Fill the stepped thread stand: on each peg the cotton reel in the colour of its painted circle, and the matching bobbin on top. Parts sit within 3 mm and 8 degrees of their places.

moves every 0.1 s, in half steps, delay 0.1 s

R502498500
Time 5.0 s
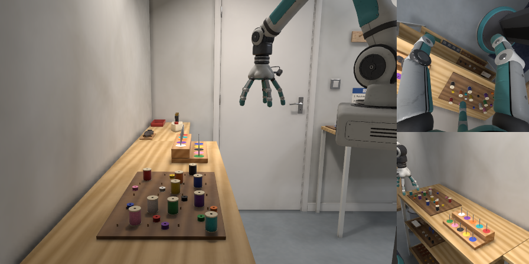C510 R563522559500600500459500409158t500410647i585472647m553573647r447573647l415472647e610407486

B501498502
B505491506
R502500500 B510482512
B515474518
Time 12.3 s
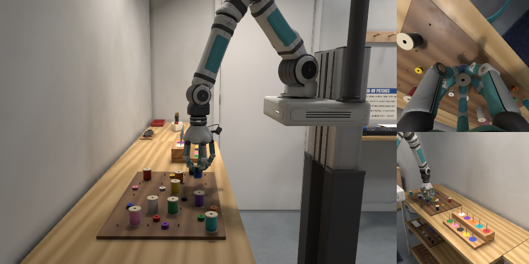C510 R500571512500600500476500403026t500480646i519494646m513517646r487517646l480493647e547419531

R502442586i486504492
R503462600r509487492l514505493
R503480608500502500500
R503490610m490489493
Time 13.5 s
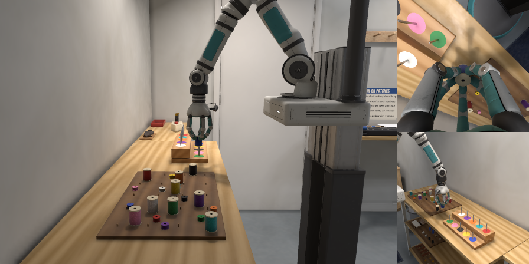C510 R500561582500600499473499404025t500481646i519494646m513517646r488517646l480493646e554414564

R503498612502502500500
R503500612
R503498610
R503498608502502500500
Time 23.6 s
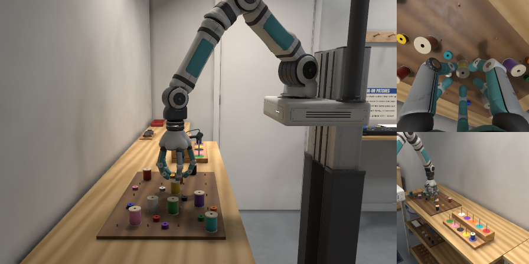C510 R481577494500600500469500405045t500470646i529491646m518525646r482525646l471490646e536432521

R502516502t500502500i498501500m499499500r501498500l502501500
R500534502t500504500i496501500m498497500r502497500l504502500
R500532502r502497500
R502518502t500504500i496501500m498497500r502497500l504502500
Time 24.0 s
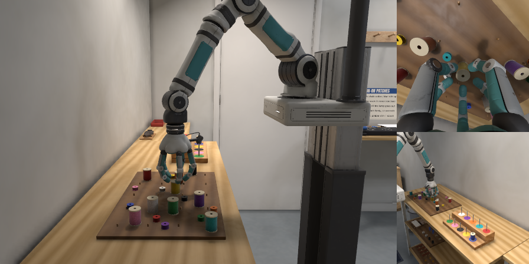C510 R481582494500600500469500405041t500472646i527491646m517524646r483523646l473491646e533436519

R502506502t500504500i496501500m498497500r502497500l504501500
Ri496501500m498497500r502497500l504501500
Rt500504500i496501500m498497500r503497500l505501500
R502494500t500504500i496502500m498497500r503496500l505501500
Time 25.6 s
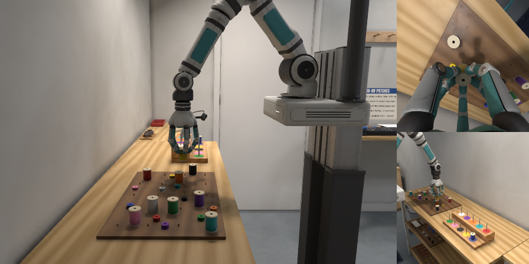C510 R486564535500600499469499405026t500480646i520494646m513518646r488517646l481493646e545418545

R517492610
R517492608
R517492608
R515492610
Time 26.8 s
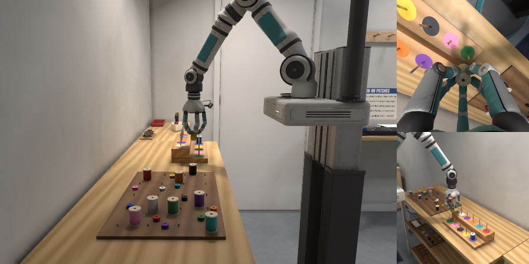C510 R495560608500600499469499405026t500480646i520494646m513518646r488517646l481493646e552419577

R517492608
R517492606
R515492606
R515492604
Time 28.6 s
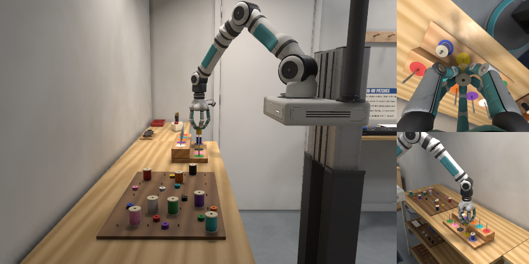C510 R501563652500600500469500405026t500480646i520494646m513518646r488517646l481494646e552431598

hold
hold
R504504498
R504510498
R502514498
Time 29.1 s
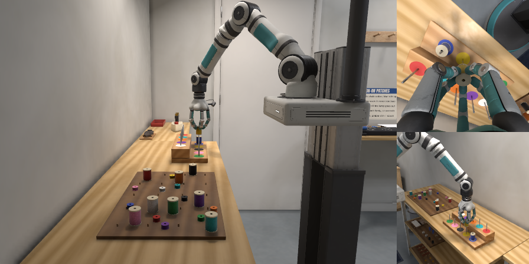C510 R501564652500600500469500405026t500480645i520494646m513518646r488517646l481494646e551431598

R502518500
R502526500
R502534500
R502538498
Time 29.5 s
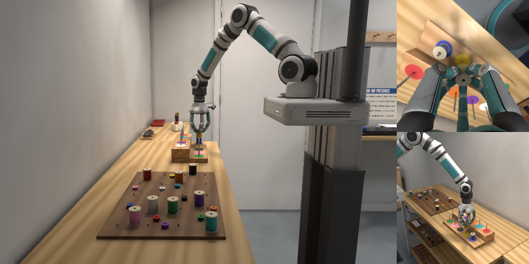C510 R501569652500600500469500405026t500480645i520494646m513518646r488517646l481494646e549435600

R502538498
R502532498
R502526498
R502518498
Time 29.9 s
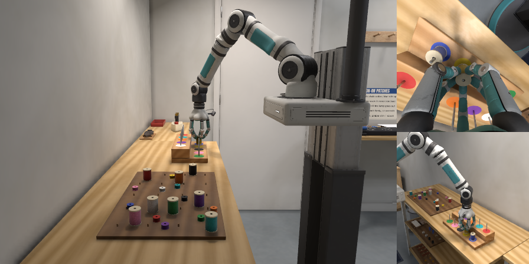C510 R501577652500600500469500405026t500480645i520494646m513518646r488517646l481494646e547439603

R502510498
hold
hold
Rt500506497i488503494m494492496r507491495l510504495
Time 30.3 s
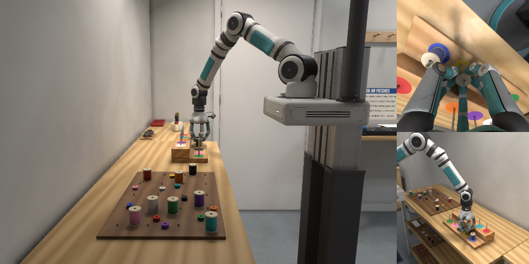C510 R501580652500600500469500405026t500480645i520494646m513518646r488517646l481494646e547440603

Rt500502499i496501498m498497498r502497498l503501498
Rt500499500i501500500m500501500r500501500l499500500
Rm500501500
Rt500499500m500501500r500501500
Ri501500500m501501500r499500500l499500500
Rt500497500i503499500m502502500r498502500l497499500
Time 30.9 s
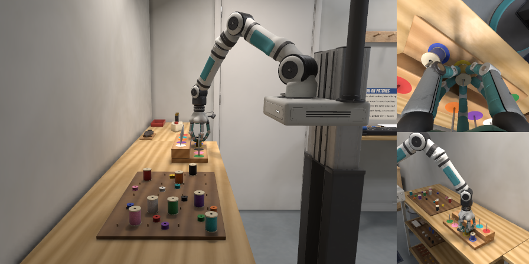C510 R501580652500600500469500405030t500478646i521493647m514520646r487519647l480493647e546440603

Rt500493500i508497500m504506500r495506500l492497500
Rt500492500m504506500l492498500
Rm503504500
Rt500497501m501501501
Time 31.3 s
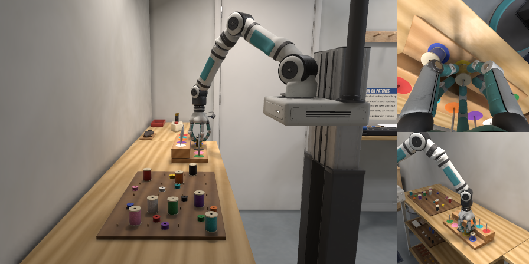C510 R501580652500600500469500405043t500471646i528491647m518525646r483524647l473491646e547440603

hold
R502496500r499501500
R502480498
R502460496
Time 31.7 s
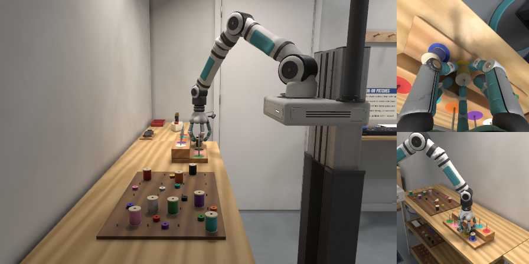C510 R501578652500600500469500405046t500469647i529490647m518525647r482525647l471491646e547439603

R501438480
R499430460
R496444430
R496466406
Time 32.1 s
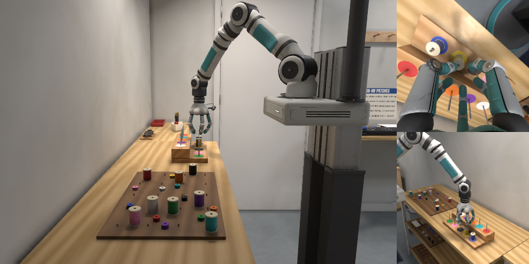C510 R500565643500600500469500405046t500469647i529490647m518525647r482525647l471491647e551429594

R495488394
R495500392
R495506392
R495508394
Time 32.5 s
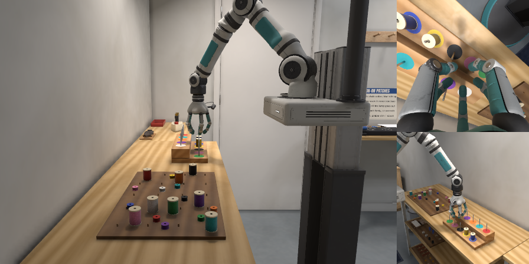C510 R499565620500600500469500405046t500469647i529490647m518525647r482525647l471491647e551422583

R495508394
R493506392
R495508392
R495508394
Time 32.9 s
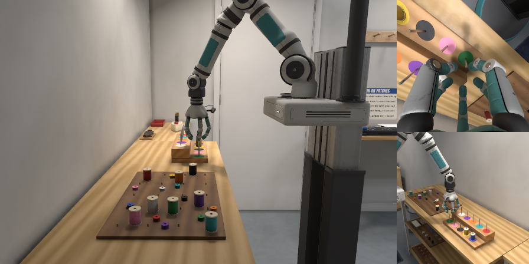C510 R498567595500600501469501405046t500469647i529490647m518525647r482525647l471491647e549419572

R495506396
R495506394
R495508394
R493508394
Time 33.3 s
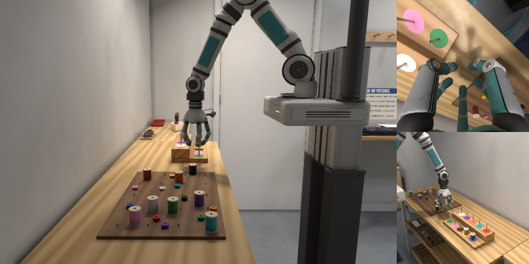C510 R496569572500600501469501405046t500469647i529490647m518525647r482525647l471491647e547418561

R493508394
R495508398
R496514412
R496522428
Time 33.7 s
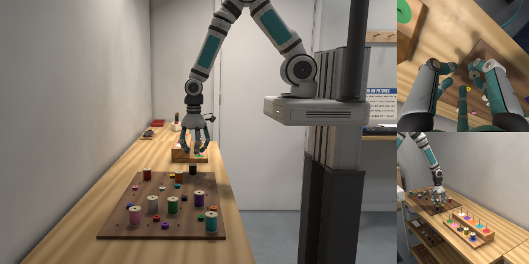C510 R495571549500600501469501405046t500469647i529490647m518525647r482525647l471491647e544419549

R499528456
R500528482
R502516498
R502504502
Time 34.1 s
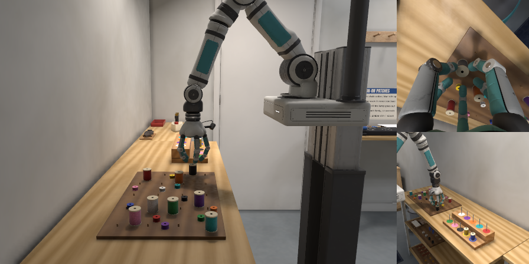C510 R495577543500600500469500405046t500469647i529490647m518525647r482525647l471491647e539423546

hold
hold
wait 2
R502498504
R502498506
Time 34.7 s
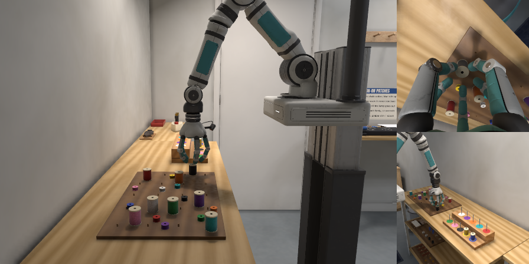C510 R495577543500600500469500405046t500469647i529490647m518525647r482525647l471491647e539423546

hold
hold
hold
R502518502t500504500i496501500m497496500r502497500l503501500
R502534502t500506500i495502500m497495500r503496500l505501500
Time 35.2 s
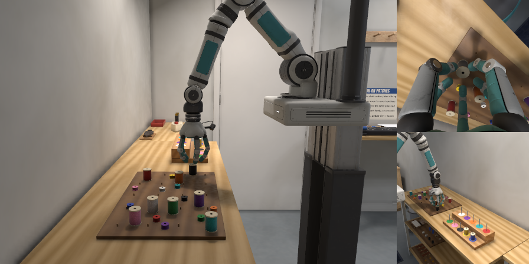C510 R495577543500600500469500405046t500470647i529490647m518525647r482525647l471491647e538424546

R500530502i495502500m497495500r503496500
R500518502t500506500i495502500m496495500r503496500l505501500
R502508502t500506500i495502500m496495500r503496500l505502500
Rt500506500i495502500m496495500r503496500l505502500
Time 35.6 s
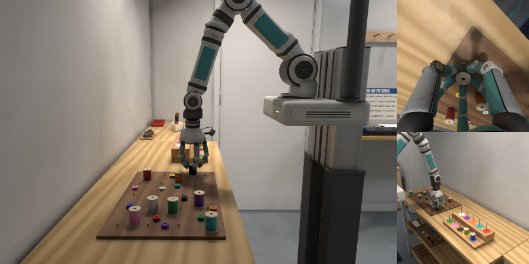C510 R495584543500600500469500405033t500477647i524493647m514520647r485521647l476492647e534427546

Rt500506500i494502500m496494499r503496500l505502500
R502496502t500500499i494502500m499499499r500500499l505502500
R502482502t500504498i496501498m497495497r503496498l503501498
R502462504t500508496i491503495m493490494r506491495l509503495
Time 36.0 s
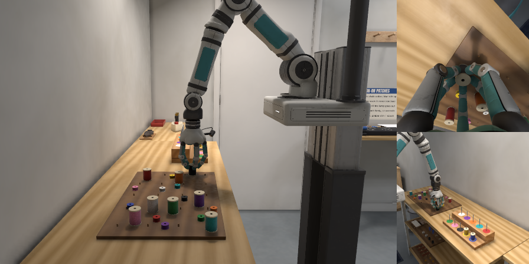C510 R495583543500600500469500405029t500479648i520494648m513518648r486520647l479493648e535426546

R504440514t500512494i486504491m490485491r510486492l514504491
R505426530t500513493i485505491m489485490r510486491l516505491
R505430554t500512494
R506442576m490485491r510486492
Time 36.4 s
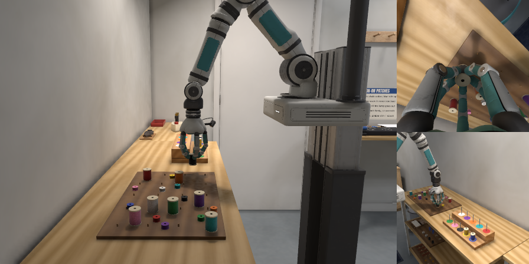C510 R495570548499600500469500405026t500481647i518494646m512517647r487518647l480494646e547417550

R508458592l515504492
R510474600
R511488602
R509494604
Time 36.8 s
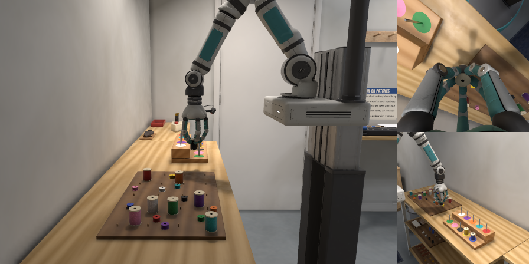C510 R496562568500600499469499405026t500481647i518494646m512517647r487518647l480494646e552414560

R509496604
R511498602
R511498602
R511496604i487506492m490486491
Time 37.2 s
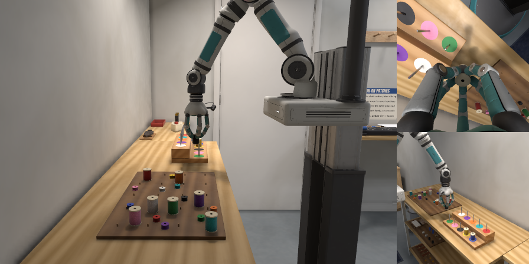C510 R498561591500600499469499405026t500481647i518494646m512517647r487518647l480494646e553416570

R511498602
R509498602
R511496602
R510496600
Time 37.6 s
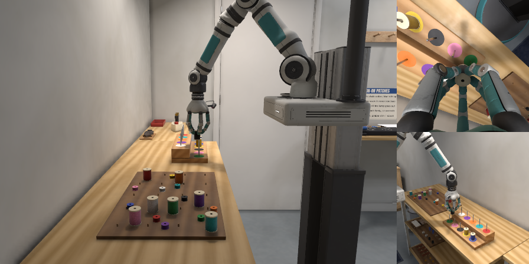C510 R499561614500600499469499405026t500481647i518494646m512517647r487518647l480494646e553420580

R510498588
R508502574
R505506550
R503510528
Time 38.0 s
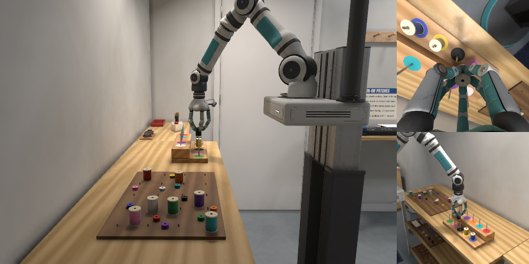C510 R501561633500600499469499405026t500481647i518494646m512517647r487518647l480494646e552424589

R502506512
hold
hold
R502498498
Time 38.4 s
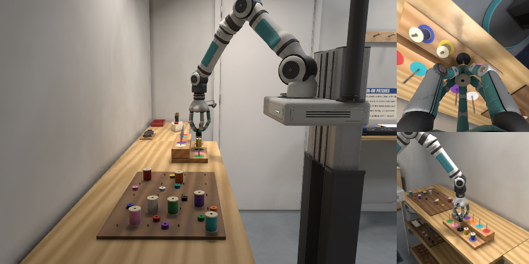C510 R501563635500600500469500405026t500481647i518494646m512517647r487518647l480494646e552425590

hold
hold
R502498496
hold
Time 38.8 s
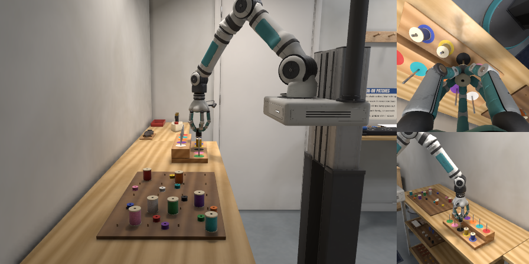C510 R501563635500600500469500405026t500481647i518494646m512517647r487518647l480494646e552425590

hold
hold
R504504500i487507492r509486491l516504491
R504510500
R504514500
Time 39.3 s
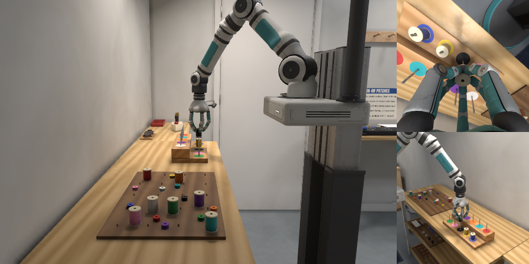C510 R501564635500600500469500405026t500481647i518494646m512517647r486518647l480494646e551426590

R504516498
R504526498
R502536498
R502540500
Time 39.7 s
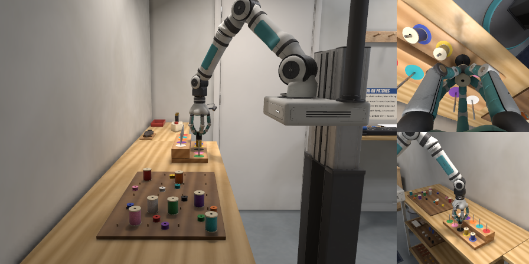C510 R501569635500600500469500405026t500481647i519494646m512517647r486518646l480494646e549429592

R502538498
R502532498
R502526498
R504518500
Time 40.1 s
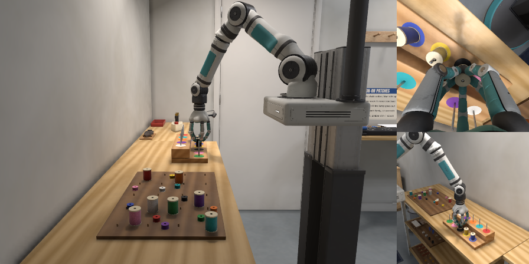C510 R501578635500600500469500405026t500481647i519494646m512517647r486518646l480494646e546433595

R502508500
R502502498
R502500498
hold
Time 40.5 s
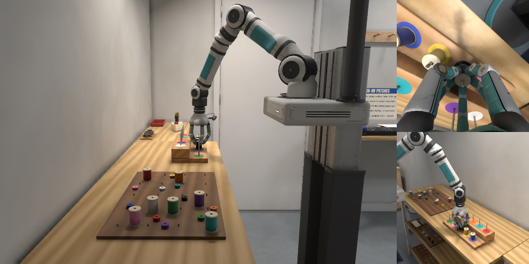C510 R501580635500600500469500405026t500481647i519495646m512517647r486518646l480494646e545434596

hold
Rt500506497i493503496m495493496r505493496l508503496
Rt500501500i499500500m500499500r500499500l501500500
Rt500499500i501500500m500501500r500501500l499500500
hold
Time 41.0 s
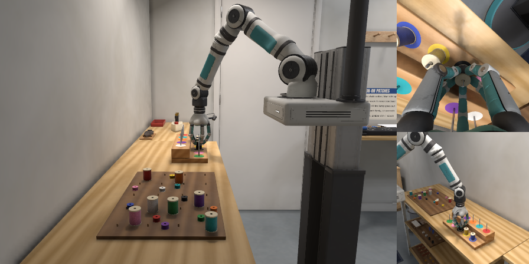C510 R501580635500600500469500405029t500480647i520494647m512518648r486520647l479494647e545434596

Rt500499499i501500499m500500499r500500499l500499499
Rt500499499m501500499r499500499l499499499
Rt500494500i505498500m503504500r497503500l495498500
Rt500490500i508497500m506507499r495507500l491497500
Ri508497500
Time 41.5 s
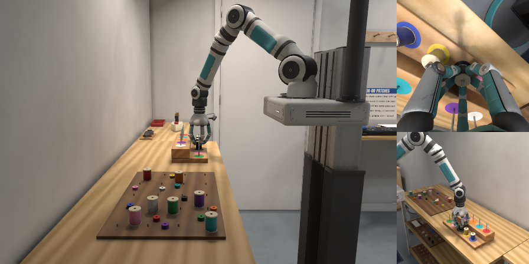C510 R501580635500600500469500405035t500476647i522493646m514520647r484521646l476492646e545434596

Rm503504500r498504500l496499500
Rt500499500
hold
R502488498
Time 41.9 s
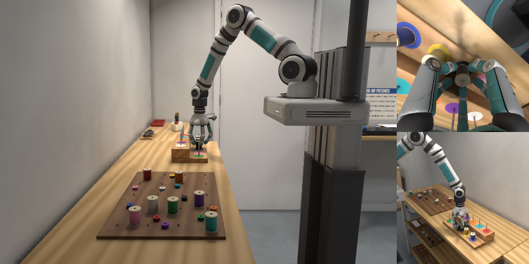C510 R501580635500600500469500405047t500469646i529491646m518526647r482526646l470491646e545434596

R502470498
R500448492m500499500r500500501
R498428482r500499500
R493426460
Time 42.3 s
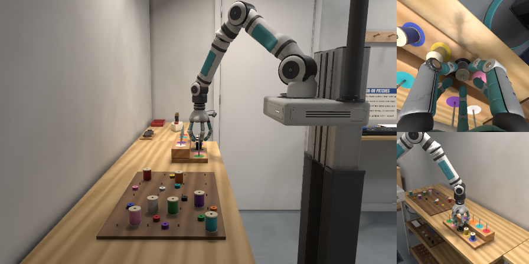C510 R501572634500600500469500405047t500469646i529491646m518525647r481526647l470491646e549428591

R486436432
R482456410
R480478400
R477494399
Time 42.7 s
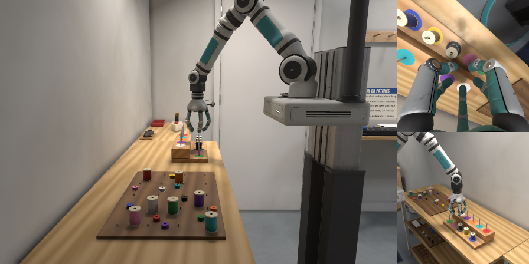C510 R497560618500600500469500405046t500469647i529491646m518525647r481525646l470491646e552419579

R477502399
R479506398
R479506398
R479508398
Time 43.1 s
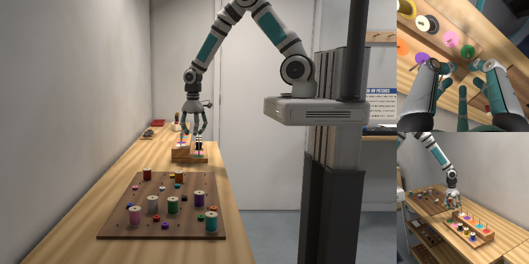C510 R492561595500600501469501405046t500469647i529491646m518525647r481525646l470491646e550418569

R479508396
R477508399
R479508398
R479508398
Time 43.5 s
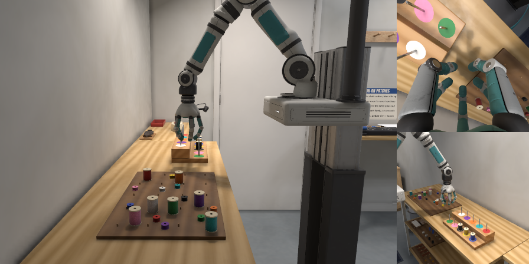C510 R487563572500600501469501405046t500469647i529491646m518525647r481525646l470491646e546418559

R478508401
R478508401
R480508400
R480508400
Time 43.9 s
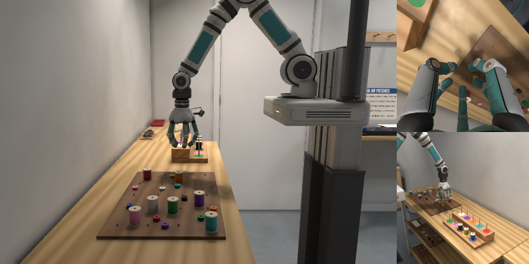C510 R482565549500600501469501405046t500469647i529491646m518525647r481525646l470491646e542420548

R478506401
R479506398
R480508400
R478508401
